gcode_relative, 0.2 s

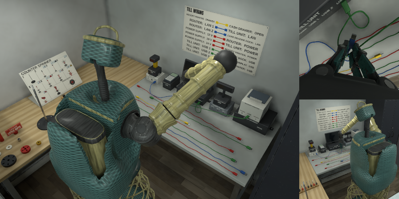R 715 -132 88, 2 -3 -100, -80 -60 0, 13. Base. Camera -583 -715 1314, 62 44 -65, 56 -83 -3

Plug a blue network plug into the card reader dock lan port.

G91 G1 X5.9 Y45.9 Z-0.8 A0.5 B0.0 C7.1 S6.6
